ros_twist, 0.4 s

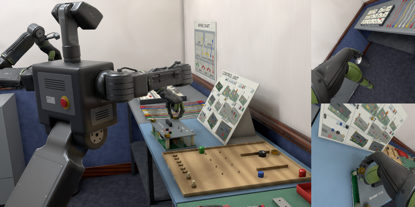R 539 -84 83, 0 -1 -100, 36 -93 1, 18, tips 16 29 124, 23 63 125, 6 62 125, -10 43 56, -22 42 51. L 300 501 320, -1 0 -100, -94 -35 1, 96, tips 15 12 123, 21 -106 124, 4 -106 125, -13 -107 122, -28 -104 102. Base. Camera -821 -1066 579, 75 61 -25, 62 -78 -5

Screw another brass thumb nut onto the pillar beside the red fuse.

right_twist: {linear: {x: 0.002, y: -0.001, z: 0.002}, angular: {x: 0.00, y: -0.02, z: -1.58}}
right_gripper: {position: 0.003}
right_thumb: {thumb_x: 0.002, thumb_y: 0.007, thumb_z: -0.003}
right_index: {index_x: 0.000, index_y: -0.004, index_z: -0.002}
right_middle: {middle_x: 0.000, middle_y: -0.005, middle_z: -0.004}
right_ring: {ring_x: 0.000, ring_y: 0.000, ring_z: 0.000}
right_little: {little_x: 0.000, little_y: 0.000, little_z: 0.000}
left_twist: {linear: {x: 0.000, y: 0.000, z: 0.000}, angular: {x: 0.00, y: 0.00, z: 0.00}}
left_gripper: {position: 0.096}
left_thumb: {thumb_x: 0.000, thumb_y: 0.000, thumb_z: 0.000}
left_index: {index_x: 0.000, index_y: 0.000, index_z: 0.000}
left_middle: {middle_x: 0.000, middle_y: 0.000, middle_z: 0.000}
left_ring: {ring_x: 0.000, ring_y: 0.000, ring_z: 0.000}
left_little: {little_x: 0.000, little_y: 0.000, little_z: 0.000}
cmd_vel: {linear: {x: 0.000, y: 0.000}, angular: {z: 0.000}}
